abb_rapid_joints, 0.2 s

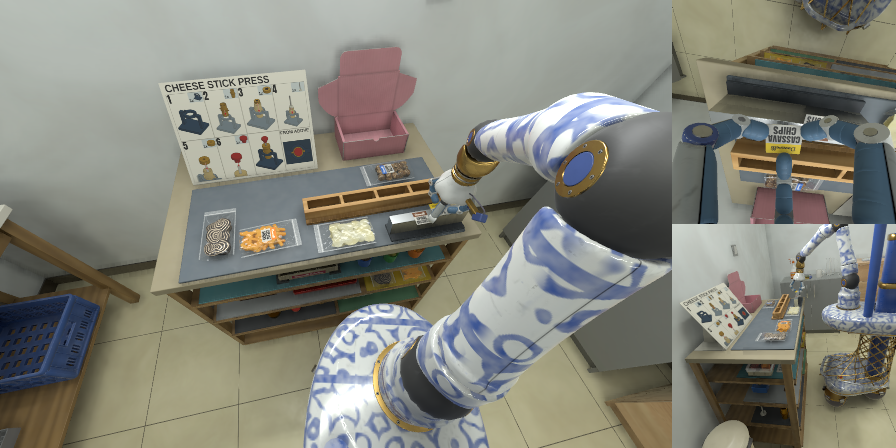R joints 43 11 28 118 -3 44 -95, 454 -105 892, 15 2 -99, 13 99 4, 37, tips 0 -26 133, 23 15 132, -21 12 131. Torso joints 424. Base. Camera 12 154 1438, 58 2 -82, 4 -100 0
MoveAbsJ [42.6,11.0,28.2,117.9,-2.8,44.1,-95.5], vmax, fine, tool0;
g_MoveTo 36.5;
Set_thumb [0.0,-26.4,132.6];
Set_index [23.4,14.5,132.3];
Set_middle [-21.5,12.5,131.4];
Set_torso [423.9];
Set_base [0.0,0.0,0.0];

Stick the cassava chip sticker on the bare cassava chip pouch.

MoveAbsJ [41.3,1.3,32.3,125.3,0.5,38.5,-105.4], vmax, fine, tool0;
g_MoveTo 33.1;
Set_thumb [0.0,-23.8,131.1];
Set_index [22.2,12.5,131.5];
Set_middle [-21.5,11.9,131.1];
Set_base [-0.1,-0.1,0.0];
